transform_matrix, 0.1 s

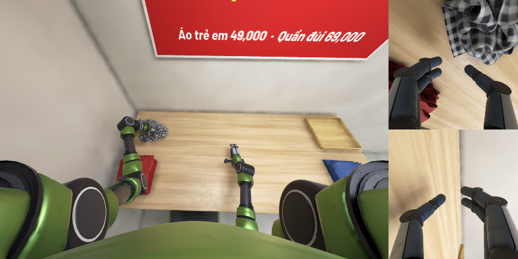R 488 -269 872, 95 4 -30, 30 2 95, 26, tips 0 -22 146, 12 21 147, -12 21 147. L 565 330 888, 0 0 -100, 58 -82 0, 40, tips 0 29 146, 12 -28 147, -12 -28 147. Base. Head 0 57. Camera 103 1 1719, 54 0 -84, 0 -100 0
right matrix: -0.040 0.296 0.954 0.488 0.999 0.016 0.037 -0.269 -0.004 0.955 -0.297 0.872; gripper: 0.026; thumb: 0.000 -0.022 0.146; index: 0.012 0.021 0.147; middle: -0.012 0.021 0.147
left matrix: 0.817 0.576 0.002 0.565 0.576 -0.817 0.001 0.330 0.002 0.001 -1.000 0.888; gripper: 0.040; thumb: 0.000 0.029 0.146; index: 0.012 -0.028 0.147; middle: -0.012 -0.028 0.147
base: 0.000 0.000 0.000
head: 0.000 1.001

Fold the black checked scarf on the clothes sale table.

right matrix: -0.040 0.296 0.954 0.488 0.999 0.015 0.038 -0.269 -0.003 0.955 -0.297 0.872; gripper: 0.027; index: 0.012 0.022 0.146
left matrix: 0.818 0.576 0.003 0.564 0.576 -0.818 -0.001 0.307 0.002 0.003 -1.000 0.888; thumb: 0.000 0.029 0.145; middle: -0.012 -0.028 0.146
base: 0.000 0.014 0.000
